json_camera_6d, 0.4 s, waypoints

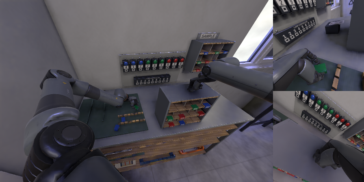R 356 13 580, -3 88 48, -6 -48 88, 0, tips 37 65 99, 25 45 63, 6 40 65, -13 37 59. L -8 143 807, 26 87 41, -51 48 -71, 7, tips 17 -30 123, 25 -62 125, 6 -45 63, -14 -43 57. Base. Head 37 38. Camera 644, 0 -79 -61
{"right": {"position": [0.356, 0.013, 0.580], "rotation": [-0.998, 0.003, -0.062, -0.055, -0.479, 0.876], "gripper": 0.000, "thumb": [0.037, 0.065, 0.099], "index": [0.025, 0.045, 0.063], "middle": [0.006, 0.040, 0.065], "ring": [-0.013, 0.037, 0.059]}, "left": {"position": [-0.008, 0.143, 0.807], "rotation": [0.818, 0.024, -0.575, -0.513, 0.484, -0.709], "gripper": 0.007, "thumb": [0.017, -0.030, 0.123], "index": [0.025, -0.062, 0.125], "middle": [0.006, -0.045, 0.063], "ring": [-0.014, -0.043, 0.057]}, "base": [0.000, 0.000, 0.000], "head": [0.641, 0.663]}

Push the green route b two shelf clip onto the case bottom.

{"right": {"position": [0.359, 0.034, 0.593], "rotation": [-0.998, 0.022, -0.056, -0.060, -0.438, 0.897], "gripper": 0.000, "thumb": [0.036, 0.051, 0.114], "index": [0.025, 0.045, 0.062], "middle": [0.006, 0.040, 0.065], "ring": [-0.013, 0.037, 0.060]}, "left": {"position": [-0.006, 0.151, 0.819], "rotation": [0.818, 0.019, -0.574, -0.510, 0.485, -0.711], "gripper": 0.000, "thumb": [0.017, -0.031, 0.123], "index": [0.025, -0.061, 0.125], "middle": [0.006, -0.045, 0.063], "ring": [-0.013, -0.043, 0.056]}, "base": [0.000, 0.000, 0.000], "head": [0.641, 0.663]}
